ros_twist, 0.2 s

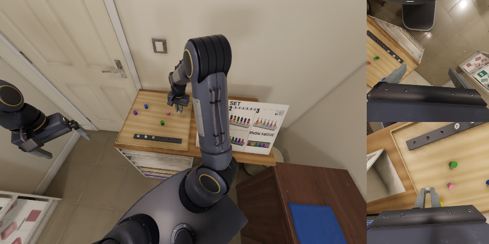R 461 -314 133, 0 0 -100, 82 58 0, 13. L 413 167 324, 0 0 -100, 0 100 0, 110. Base. Head -35 55. Camera 32 -42 739, 47 -33 -82, -58 -82 0

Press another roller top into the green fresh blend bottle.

right_twist: {linear: {x: 0.065, y: -0.235, z: -0.002}, angular: {x: 0.00, y: 0.00, z: 0.00}}
right_gripper: {position: 0.000}
left_twist: {linear: {x: 0.000, y: 0.000, z: 0.000}, angular: {x: 0.00, y: 0.00, z: 0.00}}
left_gripper: {position: 0.110}
cmd_vel: {linear: {x: 0.000, y: 0.000}, angular: {z: 0.00}}
head: {pan: 0.00, tilt: 0.00}
